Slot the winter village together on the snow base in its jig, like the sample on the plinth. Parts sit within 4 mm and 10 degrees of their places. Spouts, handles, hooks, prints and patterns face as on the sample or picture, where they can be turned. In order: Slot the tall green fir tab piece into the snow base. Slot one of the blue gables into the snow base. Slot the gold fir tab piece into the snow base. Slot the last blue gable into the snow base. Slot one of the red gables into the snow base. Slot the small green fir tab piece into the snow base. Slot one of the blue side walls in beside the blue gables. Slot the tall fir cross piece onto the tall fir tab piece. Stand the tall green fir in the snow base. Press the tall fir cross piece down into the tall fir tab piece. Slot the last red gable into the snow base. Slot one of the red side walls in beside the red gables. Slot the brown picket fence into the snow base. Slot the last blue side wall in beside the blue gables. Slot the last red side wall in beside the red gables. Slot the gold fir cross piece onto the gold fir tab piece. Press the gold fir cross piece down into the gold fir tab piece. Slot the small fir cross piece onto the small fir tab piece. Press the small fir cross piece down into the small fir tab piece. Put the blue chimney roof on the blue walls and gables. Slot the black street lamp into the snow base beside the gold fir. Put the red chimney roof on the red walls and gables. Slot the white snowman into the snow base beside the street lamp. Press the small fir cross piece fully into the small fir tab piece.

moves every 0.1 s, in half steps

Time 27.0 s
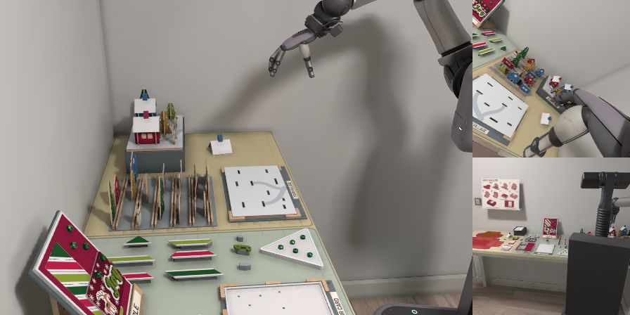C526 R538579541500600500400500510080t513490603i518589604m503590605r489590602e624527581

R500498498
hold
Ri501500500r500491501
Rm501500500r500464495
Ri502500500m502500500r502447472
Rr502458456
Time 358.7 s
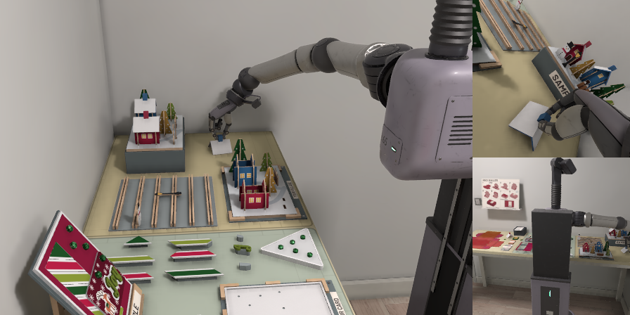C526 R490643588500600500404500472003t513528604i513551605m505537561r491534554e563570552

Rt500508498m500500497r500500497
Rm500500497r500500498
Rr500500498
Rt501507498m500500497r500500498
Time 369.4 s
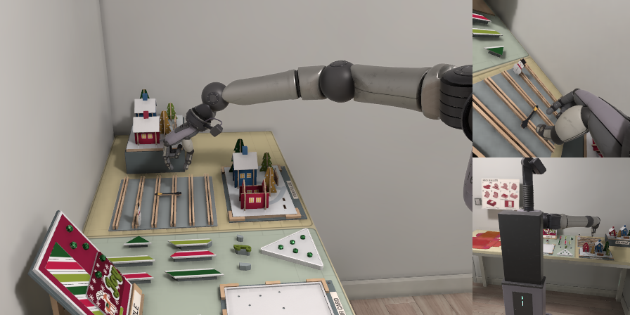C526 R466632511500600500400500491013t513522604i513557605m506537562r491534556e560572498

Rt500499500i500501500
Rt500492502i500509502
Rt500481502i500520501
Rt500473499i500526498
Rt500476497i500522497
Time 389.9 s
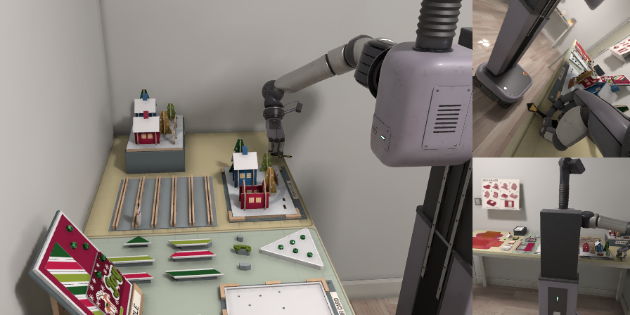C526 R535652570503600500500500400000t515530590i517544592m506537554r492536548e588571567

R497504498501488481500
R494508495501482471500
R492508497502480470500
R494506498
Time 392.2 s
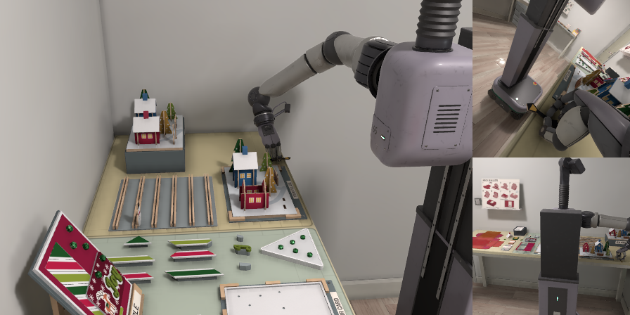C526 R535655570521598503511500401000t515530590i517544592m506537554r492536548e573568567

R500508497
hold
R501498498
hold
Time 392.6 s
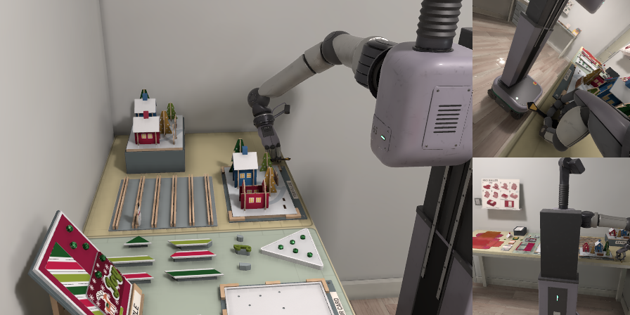C526 R534656570520598503511501401000t515530590i517544592m506537554r492536548e572568567

hold
hold
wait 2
R501498498499500502500
hold
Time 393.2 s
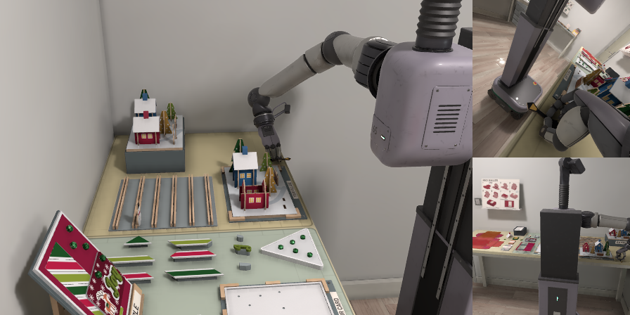C526 R534656570520598503511500401000t514530590i517544592m506537554r492536548e572568567

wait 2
Rt501503499i500497499
Rt501501500i500499500
Rt500499500i500501500
Rt500498500i500503500
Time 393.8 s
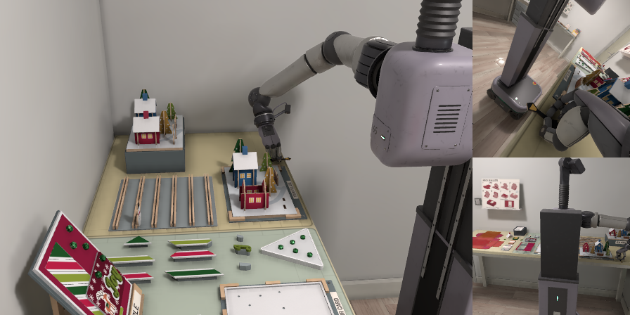C526 R535656570520598502511500401000t515530590i516545592m506537554r492536548e573568567

Rt500496500i500504500
Rt500494500i499508500m500499503r500499502
Rt500497500m500500505r500499504
Ri499505500m500499506r500499505
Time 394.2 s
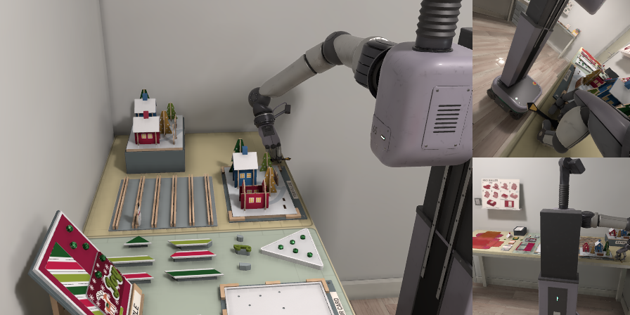C526 R535656570520598502511500401007t514525590i516552592m506537558r492535551e573568567

Rm500500505r500499504
Ri499501500r500499503
Rm500500502r500499502
hold
Rr500500501
R498494499
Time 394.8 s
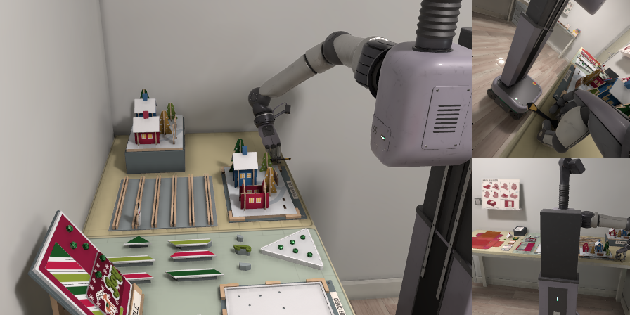C526 R535656570520598502511500401007t514525590i515554592m506536562r492534555e573568567

R498490499
R497482498
R497474498
R497470498
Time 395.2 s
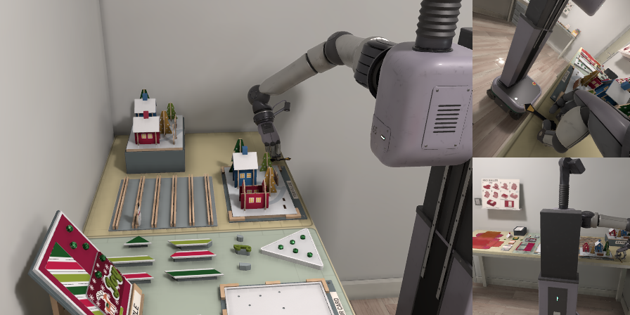C526 R534653570520598502511500401007t514525590i515554592m506536562r492534555e574568567

R498470499
hold
hold
R500494497
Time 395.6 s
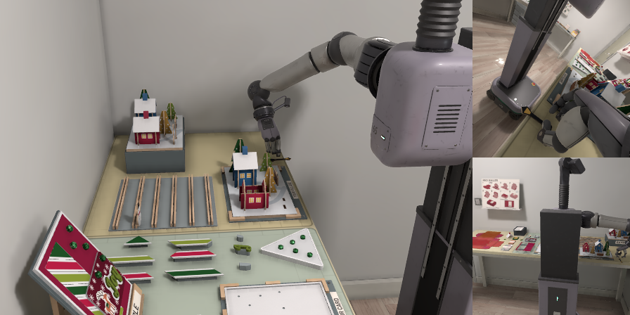C526 R534650570520598502511500401007t514525590i515554592m506536562r492534555e576569567

hold
hold
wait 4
R501484498t500499500
R501472498
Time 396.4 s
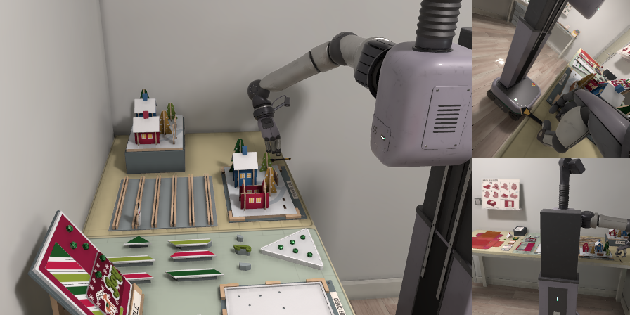C526 R534649570520598502511500401007t514525590i515554592m506536562r492534555e577569567

R500470497
hold
hold
hold
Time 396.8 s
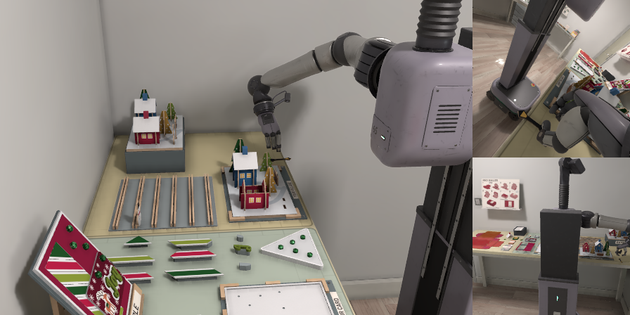C526 R534646570520598502511500401008t514524590i515554592m506536562r492534555e579569567

hold
Ri500501500
Rt500497504i499504505
Rt500488511i498514511
Rt500476514i498526512
Rt501471508i500526506
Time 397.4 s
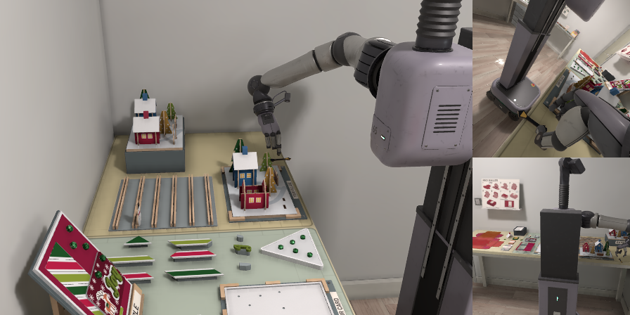C526 R534646570520598502511500401028t514512602i512570604m506536562r492534555e579569567

Rt499478502i501519500
Rt498489499
Rt498495499i500504499
hold
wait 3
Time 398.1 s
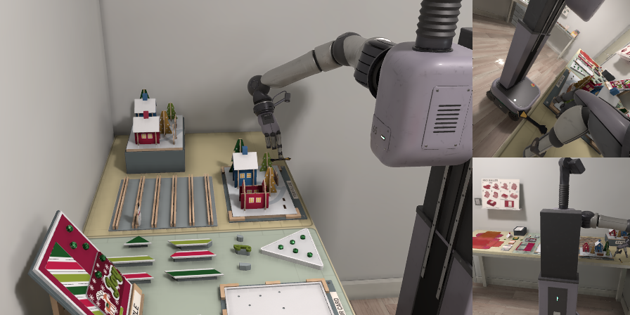C526 R534646570520598502511500401060t513490603i513589604m506536562r492534555e579569567

hold
Re502508501
Re507518500
Re512526501
R500496500e514534501
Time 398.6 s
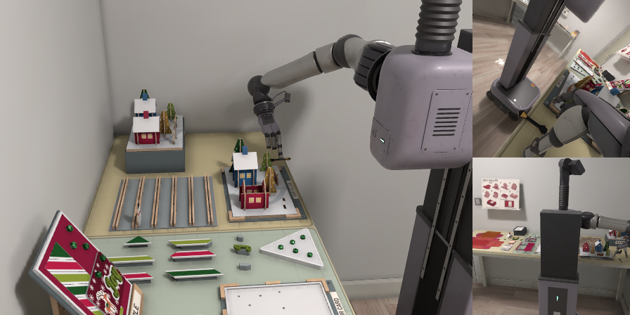C526 R534646570520598502511500401060t513490603i513589604m506536562r492534555e580571567

Re517542500
Re520548500
Re520554500
Re517556500
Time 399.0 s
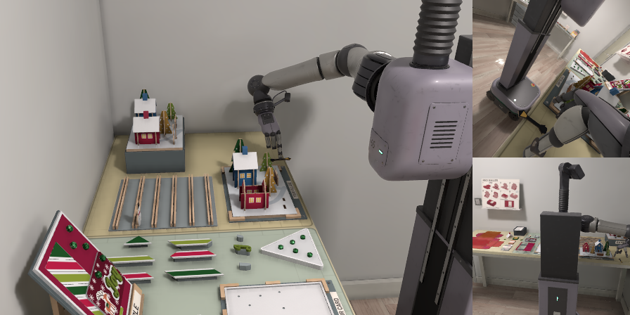C526 R534646570520598502511500401060t513490603i513589604m506536562r492534555e583578567

Re518560498
Re516558499
Re513558499
Re510558500
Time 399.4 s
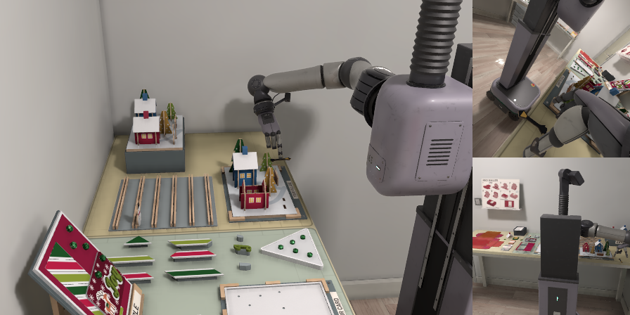C526 R534646570520598502511500401060t513490603i513589604m506536562r492534555e586587567

Re507558500
Re508558499
Re506552499
R500500497e503544500
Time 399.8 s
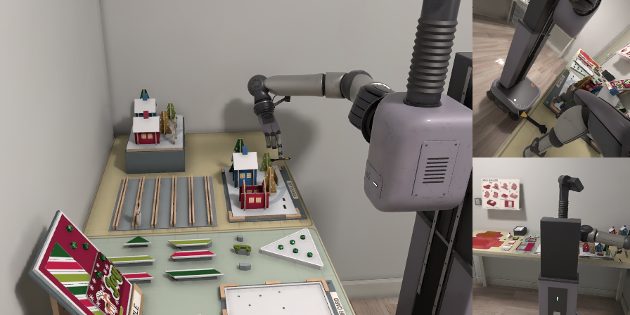C526 R534646570520598502511500401060t513490603i513589604m506536562r492534555e588596567

Re500536500
Re500528500
Re500520500
hold
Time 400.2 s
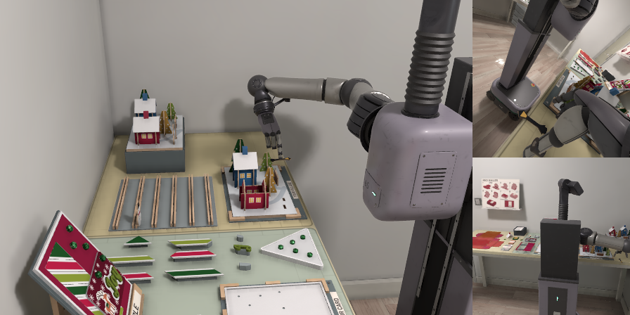C526 R534646570520598502511500401060t513490603i513589604m506536562r492534555e588601567

hold
hold
hold
B498500500
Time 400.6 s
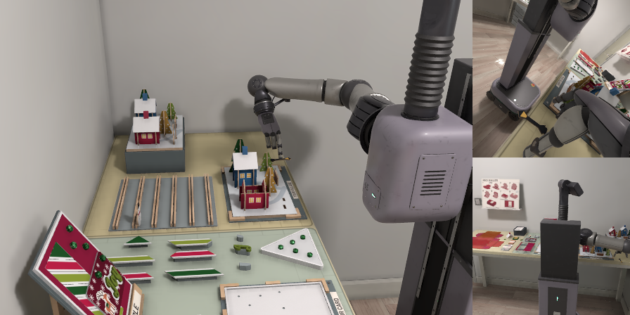C526 R534646570520598502511500401060t513490603i513589604m506536562r492534555e588601567

B491502500
B478506500
B463510500
B451513499
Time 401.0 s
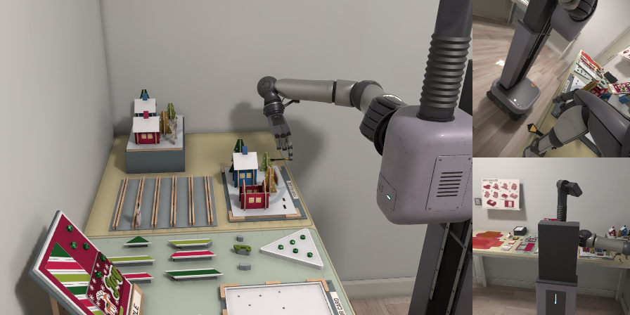C526 R544646568520598502511500401060t513490603i513589604m506536562r492534555e597601565

B444515499
B440516499
B441515500
B445514500
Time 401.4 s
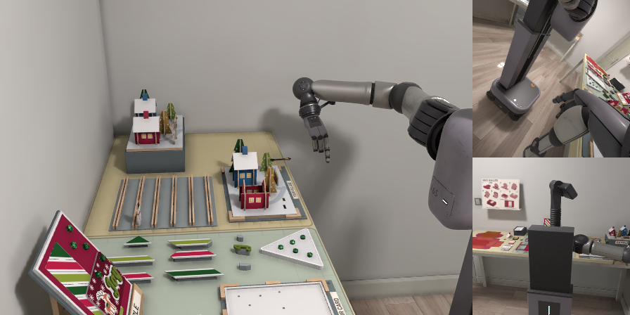C526 R571646564520598502511500401060t513490603i513589604m506536562r492534555e622601562

B454512499
B465509499
B479506499
hold
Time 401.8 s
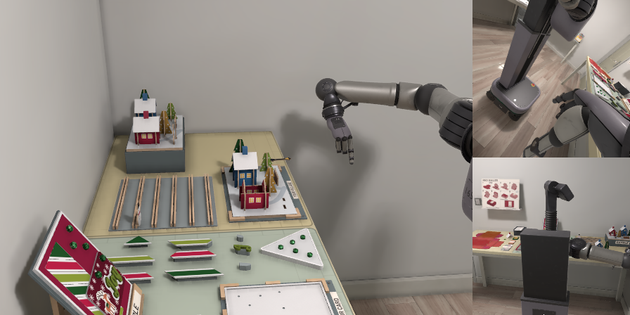C526 R585646562519598502510500401060t513490603i513589604m506536562r492534555e638601559

hold
hold
hold
hold
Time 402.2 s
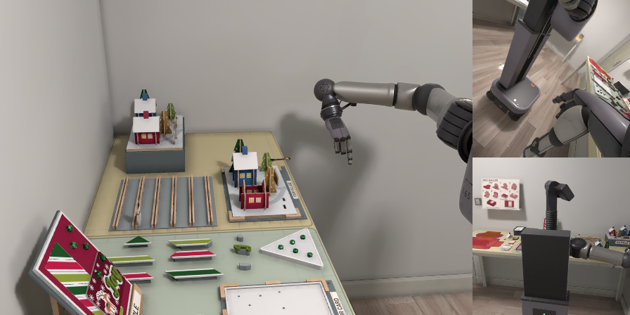C526 R584646562520598502510500401060t513490603i513589604m506536562r492534555e638601559

hold
hold
R490490503490512500500t500501500i500496501
R485482507477522501500t500510501i500485501
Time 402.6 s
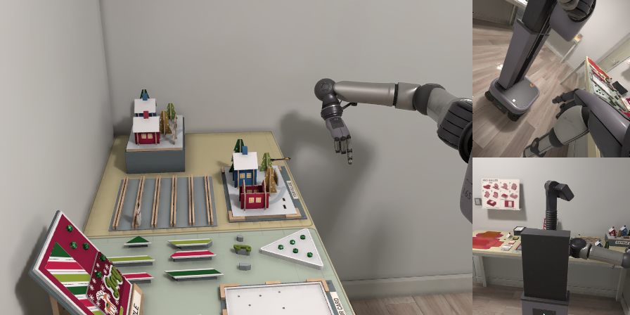C526 R583646563520598499508498400058t513491604i513586604m506536562r492534555e638601559

R477476511469532502500t500514501i500484501
R476474513466536503500t500514500i500486500
R476472513465538504500t500512500i500487500
R476472513465538507500t500513500i500487500
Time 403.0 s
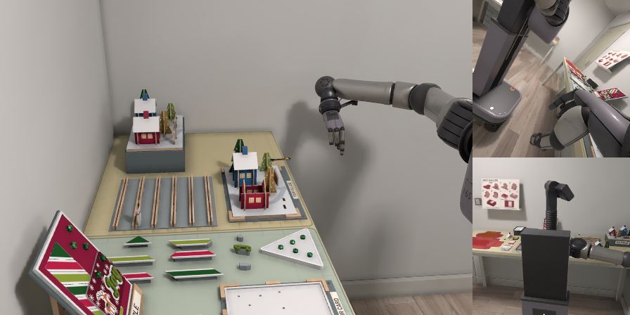C526 R580642564516596478489479403031t513508604i513566605m506536562r492534555e636601559

R476472513464538509500t500514500i500488500
R476472513466538510500t500511500i500490500
R476472513466538513500t500509500i500496500
R477474511468536514500t500502500
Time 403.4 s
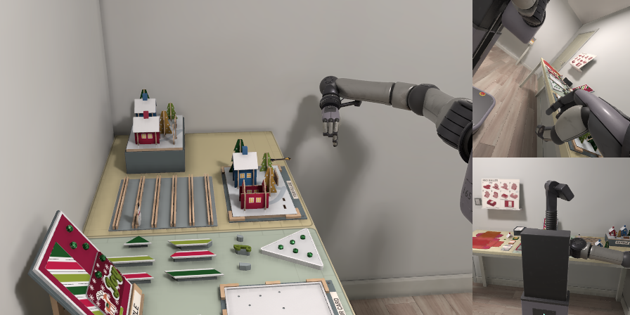C526 R576638565504591458472461412012t513521604i513556605m506536562r492534555e635602559

R479474512468536514500t500508498i501489497m500500499r500500499
R479474509468538517500t500502500i500498500m499500500r500500501
R479474509468538517500t501510498i501492498r500500499
R479474509469538520500t502523492i503481492m500500498r500500498
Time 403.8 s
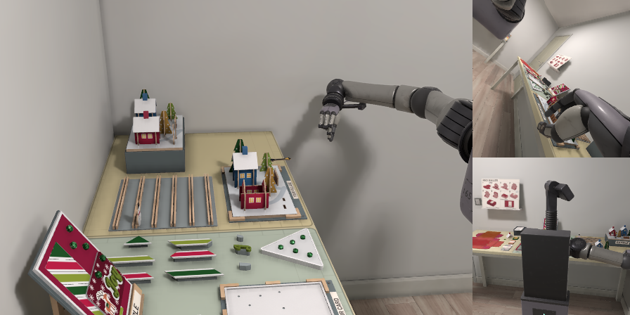C526 R572633567487582444460444428001t513529603i514548603m505536562r492534555e637604559

R480474510470538521500t500502500i500499500m500500501r500500499
R480474510470538521500t499491502i497510503r500500501
R480474508471538523500t499490503
R480474508473538525500
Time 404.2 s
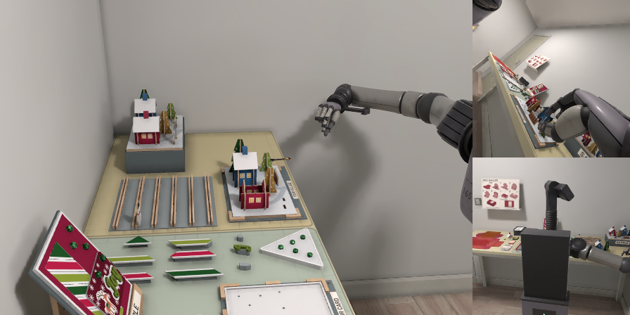C526 R568629568465569437454429447006t512526604i513553605m505536563r492534555e641607558

R479474505474538526500
R481476506476538527500
R479476505477538528500
R479476505479538529500
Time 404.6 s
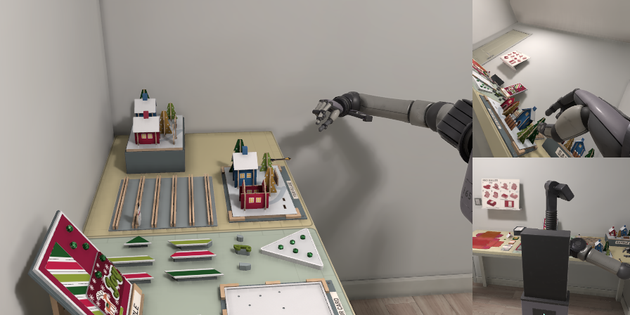C526 R564625570443554438457416466008t512524605i513553605m505536563r492534555e648613555

R479474505481538530500
R479476505481538530500
R479476505482538532500
R478476504484538533500
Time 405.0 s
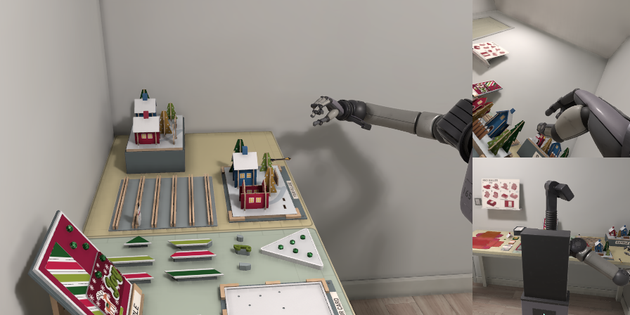C526 R560621571424538447466407483008t512524605i513553605m505536563r492534555e653620551

R478476504486538534500
R476476503486536534500
R476476503487536535500
R476476503490538535500
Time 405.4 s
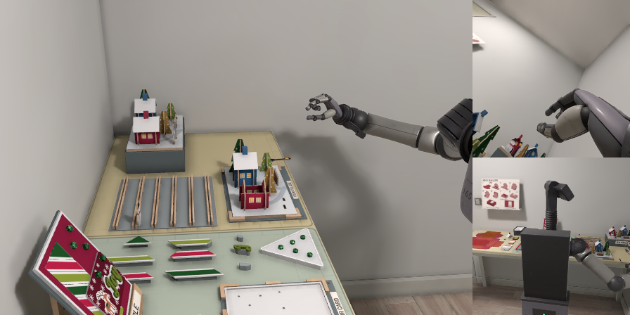C526 R556616572410518462482402495008t512524605i513553605m505536563r492534555e654630546

R476476503492538536500e490558463
R477476501493536534500e488546469
R483482500497526525500e490528480
R488490499498516513500e493516490
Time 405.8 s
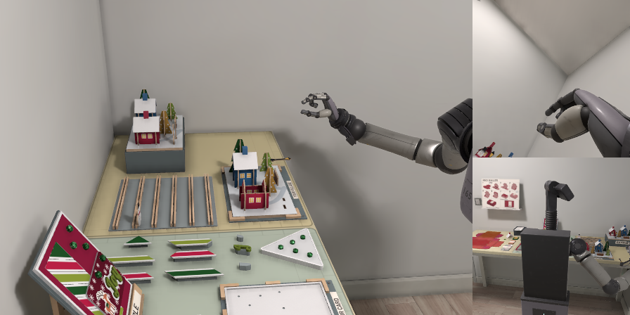C526 R553613573402502478498400500008t512524605i513553605m505536563r492534555e653638540

hold
hold
hold
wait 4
R500534497e500498503
